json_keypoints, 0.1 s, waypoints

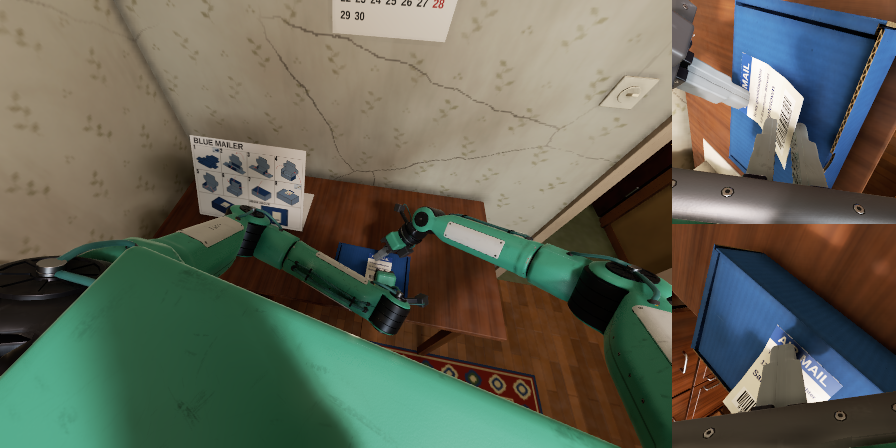R 529 52 92, -29 49 -82, 67 -51 -54, 0. L 441 32 108, 63 21 -75, -75 -11 -66, 14. Base. Head 22 55. Camera 112 34 831, 54 21 -82, 37 -93 1
{"right": {"points": [563.5, -7.0, 190.5, 522.0, 57.3, 97.5, 535.3, 47.0, 86.6]}, "left": {"points": [366.1, 6.2, 197.9, 428.6, 29.8, 96.8, 454.1, 33.6, 119.2]}, "base": [0.0, 0.0, 0.000], "head": [0.382, 0.959]}

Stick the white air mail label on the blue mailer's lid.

{"right": {"points": [562.8, -7.5, 185.2, 521.3, 56.4, 91.9, 534.7, 46.1, 81.1]}, "left": {"points": [362.7, 4.6, 204.4, 424.3, 28.3, 102.7, 449.9, 32.2, 124.9]}, "base": [-0.1, 0.0, 0.000], "head": [0.379, 0.958]}
